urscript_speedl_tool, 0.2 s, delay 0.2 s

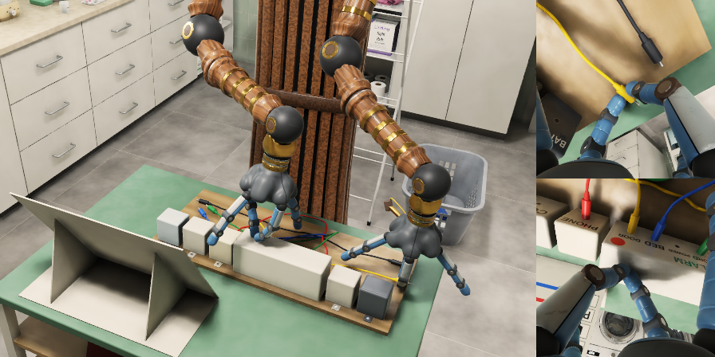R 15 880 1111, -18 98 -11, 56 0 -83, 0, tips 0 -6 179, 125 0 173, 0 9 178, -124 0 173. L 370 971 1072, -5 100 2, 32 0 95, 8, tips 0 14 178, 144 0 159, 0 -14 178, -146 0 158. Camera 1854, 3 55 84, 100 -5 0

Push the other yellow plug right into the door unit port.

speedl(in_tool([0.000, 0.000, 0.000, 0.00, 0.00, 0.00]), a=5) # right
rq_move(255) # right
set_thumb([0.000, 0.000, 0.000]) # right
set_index([0.000, 0.000, 0.000]) # right
set_middle([0.000, 0.000, 0.000]) # right
set_ring([0.000, 0.000, 0.000]) # right
speedl(in_tool([-0.067, 0.001, -0.009, -0.04, 0.01, 0.20]), a=5) # left
rq_move(255) # left
set_thumb([0.000, 0.000, 0.000]) # left
set_index([-0.015, 0.000, 0.007]) # left
set_middle([0.000, 0.000, 0.000]) # left
set_ring([0.035, 0.000, 0.026]) # left
